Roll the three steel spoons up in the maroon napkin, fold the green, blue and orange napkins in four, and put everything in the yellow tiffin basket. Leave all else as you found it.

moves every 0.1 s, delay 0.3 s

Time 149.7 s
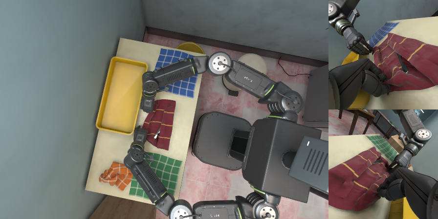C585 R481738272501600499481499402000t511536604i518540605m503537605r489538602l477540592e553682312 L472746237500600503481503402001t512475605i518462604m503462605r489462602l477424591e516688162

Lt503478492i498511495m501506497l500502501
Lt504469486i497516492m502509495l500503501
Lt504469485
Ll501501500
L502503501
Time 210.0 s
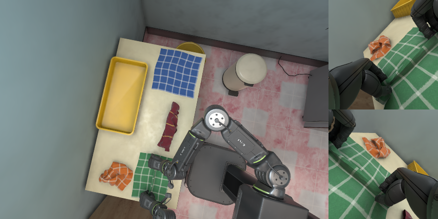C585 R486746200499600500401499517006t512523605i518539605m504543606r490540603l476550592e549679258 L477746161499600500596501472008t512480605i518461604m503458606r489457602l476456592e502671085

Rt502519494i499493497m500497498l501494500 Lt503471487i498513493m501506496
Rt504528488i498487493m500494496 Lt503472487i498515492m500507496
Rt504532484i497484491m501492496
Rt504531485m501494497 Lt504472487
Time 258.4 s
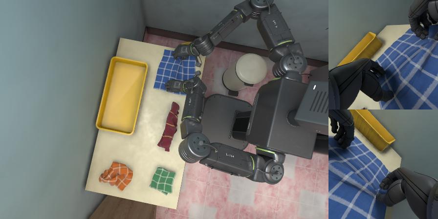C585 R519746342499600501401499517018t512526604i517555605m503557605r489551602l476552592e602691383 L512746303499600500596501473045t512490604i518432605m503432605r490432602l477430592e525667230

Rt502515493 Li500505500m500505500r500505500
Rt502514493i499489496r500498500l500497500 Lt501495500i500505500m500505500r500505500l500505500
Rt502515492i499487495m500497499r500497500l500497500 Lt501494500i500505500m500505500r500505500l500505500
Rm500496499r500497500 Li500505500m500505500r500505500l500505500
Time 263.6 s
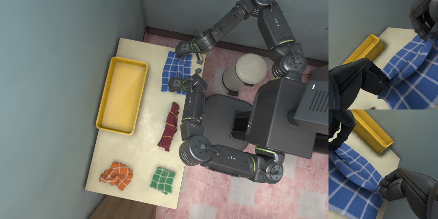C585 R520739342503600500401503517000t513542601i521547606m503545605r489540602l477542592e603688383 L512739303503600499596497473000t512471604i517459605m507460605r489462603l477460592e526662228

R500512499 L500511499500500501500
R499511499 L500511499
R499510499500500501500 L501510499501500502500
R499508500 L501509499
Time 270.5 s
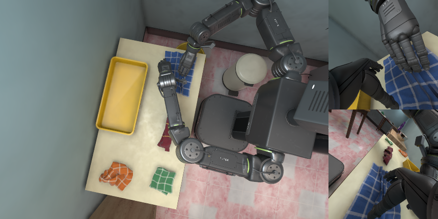C585 R529733325499600500464500407081t513489603i518589604m503590605r489590602l477588586e601687383 L502733320500600500509500400080t513510603i518411604m503410605r489410602l477414587e523676225

R501519491500490500500 L500519504500508500500
R501519495500495500500 L501518501
R501515498 L501513500
R501509499 L501507499
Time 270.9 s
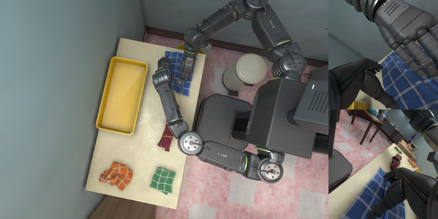C585 R529737321500600499485499401081t513489603i518589604m503590605r489590602l477588586e595689380 L501737324501600501490501401080t513510603i518411604m503410605r489410602l477414587e524684232

hold
hold
hold
R504501498500503500500 L501503499500501501500
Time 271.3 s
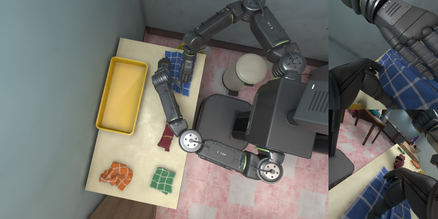C585 R529742320500600499488499401081t513489603i518589604m503590605r489590602l477588586e594691380 L501742324501600501488501401080t513510603i518411604m503410605r489410602l477414587e525688233

R506504497500506500500 L501506499500502501500
R508507497500507500500 L501508499500503500500
R507509497500506500500 L500509499
R505510498500504500500 L500509499
R503510498 L501509499
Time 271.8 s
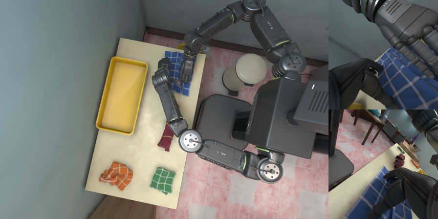C585 R530743320500600499486499401081t513489603i518589604m503590605r489590602l477588586e595692380 L501743324500600500487500401080t513510603i518411604m503410605r489410602l477414587e525689234

R502507499 L501506499
hold
hold
Lm501500501
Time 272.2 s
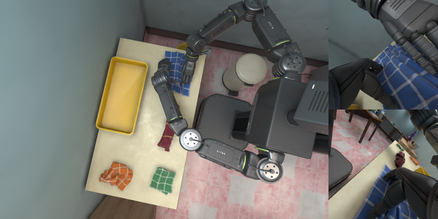C585 R532746319500600499480499402081t513489603i518589604m503590605r489590602l477588586e597693381 L501746324501600500485500401080t513510603i518411604m503410605r489410602l477414587e526691235

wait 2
R502502499 L499502499499501500500
R503502498501501500500m501499501 L498502499
R506502498 L496502500
R508502498 L495502500499501500500m500501500
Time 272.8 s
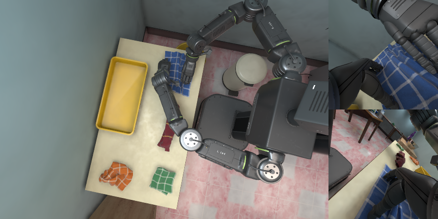C585 R532746319499600499480499402081t513489603i518589604m503590605r489590602l477588586e597693381 L501746324500600501485501401080t513511603i518411604m503410605r489410602l477414587e526692234

R510502497 L493502501
R510502497 L493502501499501500500m499502501
R510502497t501501500 L493502501
R510502497501500499500m502497501 L493502501500501500500m498502501
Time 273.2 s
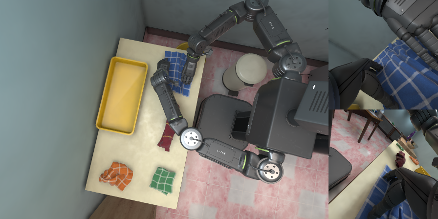C585 R533746319499600499479499402081t512489603i518589604m503591605r489590602l477588586e598693381 L500746324500600501484501401080t513511603i518411604m505409605r489410602l477414587e527692236

R511502497 L492502500499501500500
R511502497 L492502500499501500500m498503501
R510502497 L493502500t500499500m498503501
R508502497501501499500m501496501 L494502500499501501500
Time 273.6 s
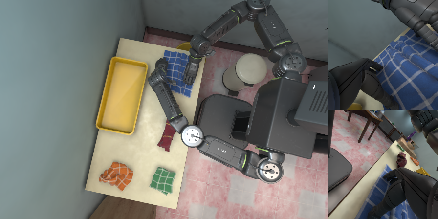C585 R536746318499600499479499402081t513490603i518589604m503591605r489590602l477588586e600693382 L498746325501600502483502401080t513511603i518411604m505409605r489410602l477413586e528693239

R507502497 L496502500m498504501
R505502498 L497502500
R504502499m501496501
Lt499500500m499504501
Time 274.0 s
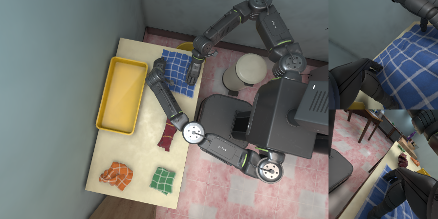C585 R539746317499600499478499402081t513490603i518589604m503591605r489590602l477588586e602693383 L495746326501600501482502402080t513511603i518411604m503409605r489410602l477413586e530694242

hold
Rt500499500
Lt499499500
hold
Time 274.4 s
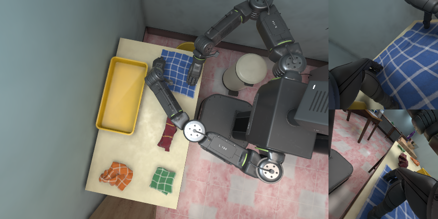C585 R540746317499600499477499403081t513490603i518589604m503590605r489590602l477588586e603693383 L494746326500600502481502402080t513511603i518411604m503410605r489410602l477413586e530694244

hold
Rm501496501 Lt500499500
Lm500504502
Rt500501500 Lt501498500
Lt501500500
Lt500501500
Rm501495502 Lt500502500
L501502498m499504501
hold
Lm499504500
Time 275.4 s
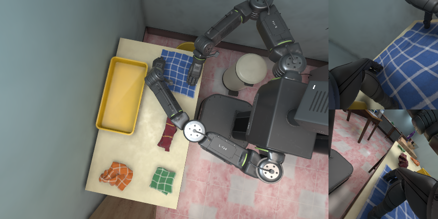C585 R540746317499600499477499403081t513490603i518589604m503590605r489590602l477588586e603693383 L494746326500600502481502402080t513510603i518411604m503410606r489410602l477413586e530694244

hold
hold
Lm500504501
Rm501495501
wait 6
Rm501495500
hold
hold
hold
Rm501497501
Rt500499500
hold
Rm500497502
Lm500504502
hold
hold
Rm500498501
hold
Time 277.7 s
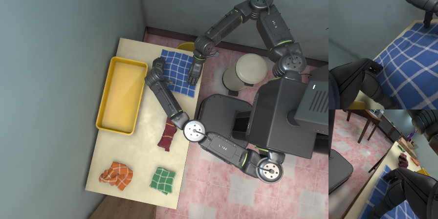C585 R540746317499600499477499403081t512489603i518589604m504589606r489590602l477588586e603692383 L494746326500600502481502402080t513510603i518411604m503410606r489410602l477413586e530694244

hold
R501497499e497494500 L501497498m500504500
R501492499e499493501 L501492498
R501491499m500499500 L501491498
Rm500501499 Lm500499500
R501496499m500502499 Lm500497499
Lm500497499
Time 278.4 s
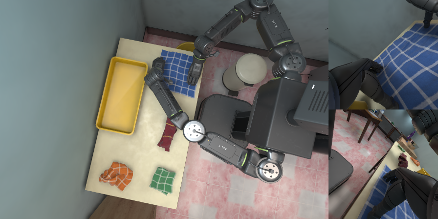C585 R540745317499600499478499403081t512489603i518589604m504587606r489590602l477588586e603691383 L494745326500600501481501402080t513510603i518411604m503414606r489410602l477413586e530693243

Rt500501500
Rm500501500 Lm500499500
hold
R501496499t500510502i500490502m500495500r500494500l500496502 L501495498t500489501i500508501m500506500r500505500l500505503
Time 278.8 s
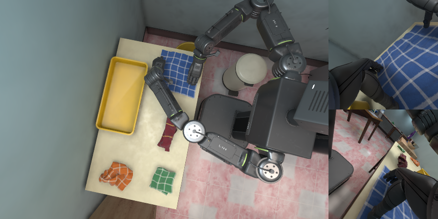C585 R540744317500600500478500403081t512489603i518589604m504589605r489590602l477588586e603691383 L494744326500600500481500402080t513510603i518411604m503411605r489410602l477413586e530692243

R500490500500501500500t500515502i500484502m500489500r500488500l500492504 L502490498500499500500t500483501i500514501m500512500r500511500l500509504
R499485504500505500500t500516501i500485501m500488500r500488500l500492504 L503485494500495500500t500484501i500514500m500512500r500511500l500510505e492488486
R497483510500511500500t500511500i500490500m500488500r500488500l500494503 L505483489500489500500t500486500i500511500m500512500r500511500l500511503e486482473
R495485515500517500500t500509500i500490500m500488500r500488500l500493502 L507483483500483500500t500494500i500512500m500512500r500511500l500511501
R494487518500520500500t500506500i500496500m500488500r500488500l500490502 L509486480500480500500t500495500i500506500m500511500r500511500l500505500
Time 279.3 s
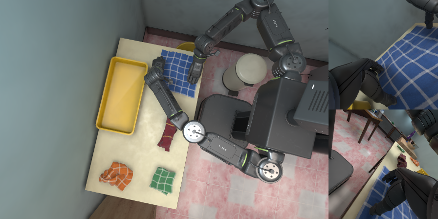C585 R540743317500600500477500403071t513498605i518580606m504584605r489584602l477584588e603690383 L494743326500600500481500402070t513501604i518420606m503417605r489416602l477418589e530691243

R493489519500521500500t500506500i500496500m500495500r500495500l500493501 L511489480500479499500t500496500i500505500m500505500r500505500l499503500
R493490520500521500500t500500499i500499500m500498500r500497500l500494500 L511491480500479499500t500499500i500501500m500499500r500505500l499502500
R493491520501522500500t500506499i500494499m500499499l500496500 L510492481500479499500t500492500i500505500m500501500
R493492519501522500500t500501500i500498500m500497500l500499500 L510492482500479499500t500499500i500501500m500503500r500502500l500501500
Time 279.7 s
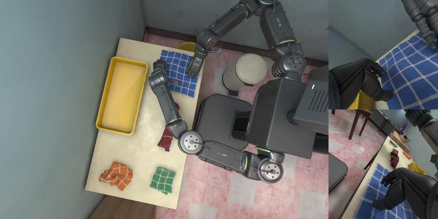C585 R538738322500600500460500408043t513512605i518567606m504567606r490567602l477572592e607688384 L496737321499600500500500400042t513489604i518434605m503433605r489432602l477432592e525685232

R492493517501522500500t500507499i500496499r500499500l500499500 L510493483501479499500t500495500i500503500m500503500r500501500e501467486
R492494515500521500500t500499500i500501500 L510494484500479500500t500502500i500499500e503467491
R492496514500521500500 L510496485500478500500e504471493
R492497512500521501500 L510497486500478500500e503481494
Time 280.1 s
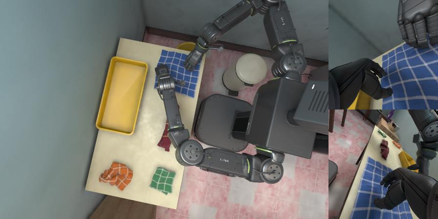C585 R536735329500600500439500421036t513515604i518563605m504565605r490565602l477568592e612687386 L499735315500600500523500403035t513484604i518437605m503435605r489435602l477434592e523676223

R491497511501521501500 L510497488500478499500e502489495
R490497510501522501500 L510497489500479499500
R490498509500522500500 L510498490500479500500
R490499508500522500500 L510499491500479500500
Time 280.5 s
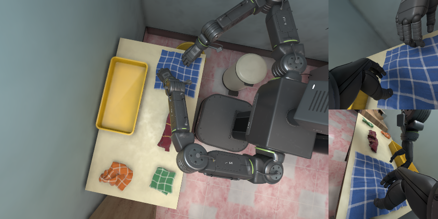C585 R533734334500600500422500438036t513515604i518564605m504564605r490565602l477567592e615686386 L502734311500600500546500411036t513485604i518436605m503436605r489435602l477434592e524666220

R490500507500521500500 L510500492500478500500
R489500506500521500500 L510500492500478500500
R489500505501521501500e489498498 L510501492500478500500
R489501504501522501500 L510501493500479500500
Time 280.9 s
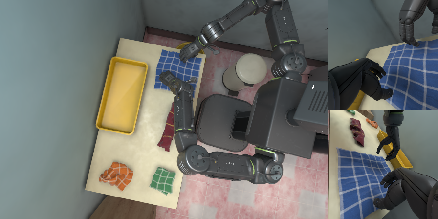C585 R529734337500600500409500459037t513515604i518564605m504564605r490565602l477567592e614686386 L505733308500600500566500425037t513486604i518436605m503436605r489435602l477434592e524663219

R489502505501522501500 L511502493500479500500
R489503504500522501500 L511503493500479500500
R489505505500521500500 L511506493500479501500e503500513
R489508505500521500500 L510509493500479501500e503502516
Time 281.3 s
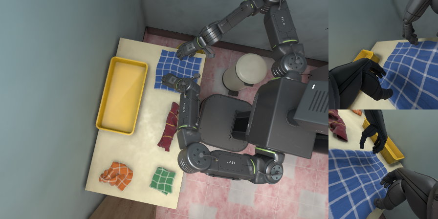C585 R526734339500600500402500482037t513515604i518564605m504564605r490565602l477567592e612685386 L508734306500600500582500443037t513486604i518436605m503436605r489435602l477434592e525661221

R490513504500518500500 L509514494500482501500e503504516
R493518502500514500500 L507518496500487500500
R496520501 L504519497500492500500
R499517500 L502517498
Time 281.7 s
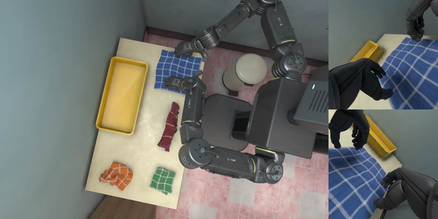C585 R522736341500600500400500506037t513515604i518564605m504564605r490565602l477567592e607686385 L511736304499600500593501464037t513486604i518436605m503436605r489435602l477434592e526661225

R500512499 L501512498
R501506499 L501507499
R501502499
hold
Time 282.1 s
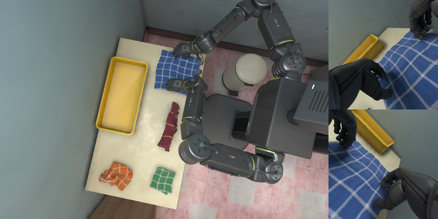C585 R520742342500600500401500515037t513515604i518564605m504564605r490565602l477567592e604689384 L512742303499600500596501473037t513486604i518436605m503436605r489435602l477434592e526664228

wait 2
R501502499 L501502499
R500504499 L501504499
R500506499 L501506499
R500507499 L501507499
